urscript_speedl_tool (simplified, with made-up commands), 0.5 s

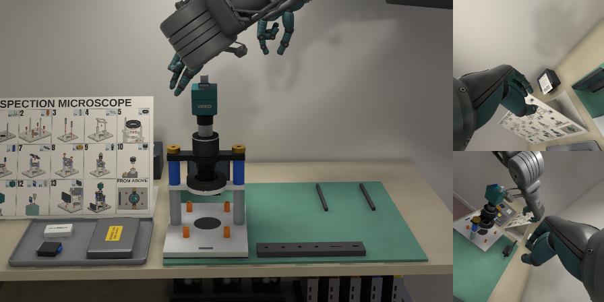R 110 316 1556, -6 100 4, -99 -5 -13, 9, tips 15 29 124, 15 64 125, 7 43 74, -10 40 66. L -119 399 1513, -49 87 -6, 16 3 -99, 27, tips 15 -25 124, 24 -67 125, 6 -67 125, -10 -40 66. Base. Camera 701, 0 35 94, 100 1 0

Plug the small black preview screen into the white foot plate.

right: speedl(in_tool([-0.078, -0.072, 0.011, 0.09, 0.07, 0.61]), a=5)
right: rq_move(230)
right: set_thumb([0.000, 0.000, 0.000])
right: set_index([0.000, 0.000, 0.000])
right: set_middle([0.000, 0.000, 0.000])
right: set_ring([0.000, 0.000, 0.000])
left: speedl(in_tool([0.220, -0.030, 0.082, 0.06, -0.31, 0.15]), a=5)
left: rq_move(184)
left: set_thumb([0.000, 0.000, 0.000])
left: set_index([0.000, 0.000, 0.000])
left: set_middle([0.000, 0.000, 0.000])
left: set_ring([0.000, 0.000, 0.000])
set_base([0.000, 0.000, 0.000])
